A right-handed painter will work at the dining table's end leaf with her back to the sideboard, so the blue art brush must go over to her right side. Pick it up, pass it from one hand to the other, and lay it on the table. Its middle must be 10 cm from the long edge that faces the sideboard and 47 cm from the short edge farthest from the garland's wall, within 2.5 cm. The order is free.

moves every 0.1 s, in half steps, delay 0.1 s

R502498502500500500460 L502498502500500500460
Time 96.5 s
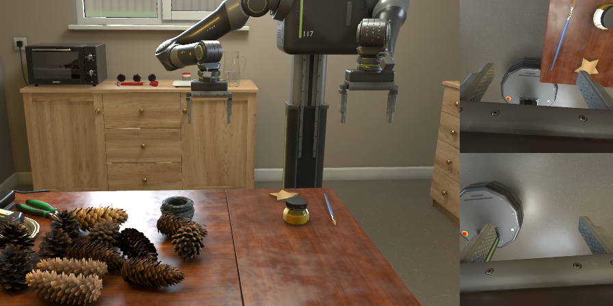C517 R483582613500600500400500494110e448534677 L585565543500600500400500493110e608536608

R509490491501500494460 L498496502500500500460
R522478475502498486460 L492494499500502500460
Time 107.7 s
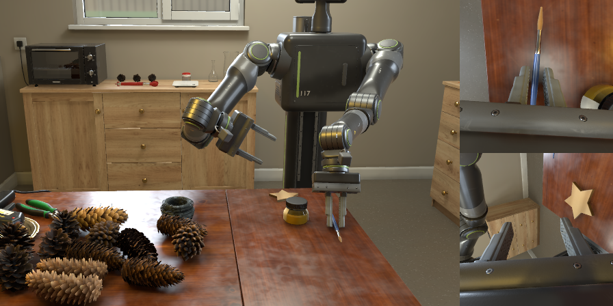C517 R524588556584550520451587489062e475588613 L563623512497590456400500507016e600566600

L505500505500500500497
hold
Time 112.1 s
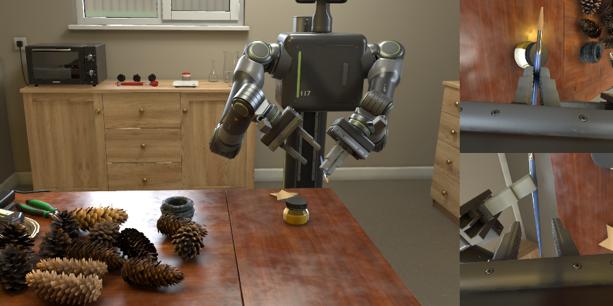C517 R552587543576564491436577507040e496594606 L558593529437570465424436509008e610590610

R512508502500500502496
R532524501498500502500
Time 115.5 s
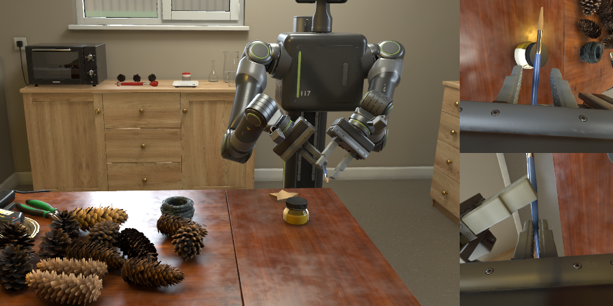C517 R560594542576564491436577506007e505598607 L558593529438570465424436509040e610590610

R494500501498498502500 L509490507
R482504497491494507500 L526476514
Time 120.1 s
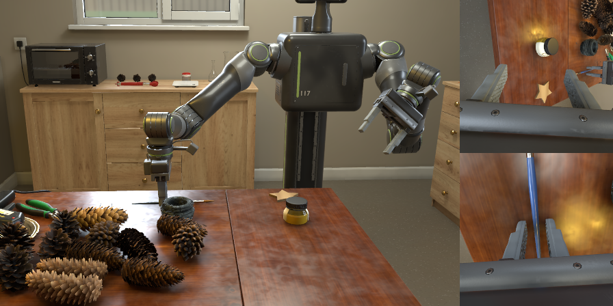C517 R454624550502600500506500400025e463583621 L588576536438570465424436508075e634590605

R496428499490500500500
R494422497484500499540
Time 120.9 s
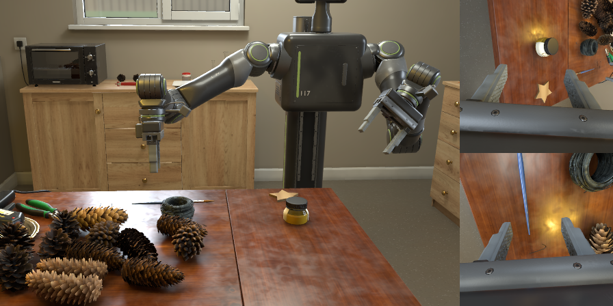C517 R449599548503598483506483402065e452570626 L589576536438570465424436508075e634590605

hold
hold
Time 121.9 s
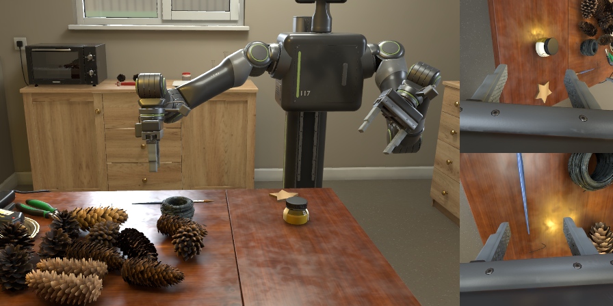C517 R449599548503598483506483402070e452570627 L589576536438570465424436508075e634590605

hold
hold
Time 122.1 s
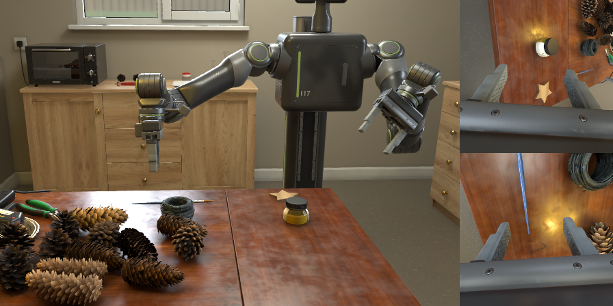C517 R449599548503598483506483402070e452570627 L588576536438570465424436508075e634590605

hold
hold
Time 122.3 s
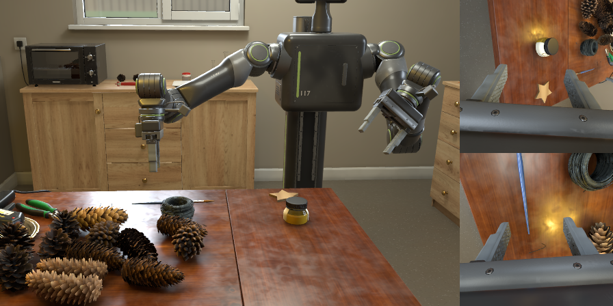C517 R449599548503598483506483402070e452570627 L588576536438570465424436508075e634590605

hold
hold
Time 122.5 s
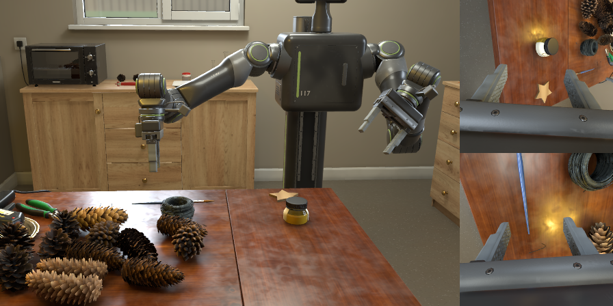C517 R449599548503598483506483402070e452570627 L588576536438570465424436508075e634590605

done
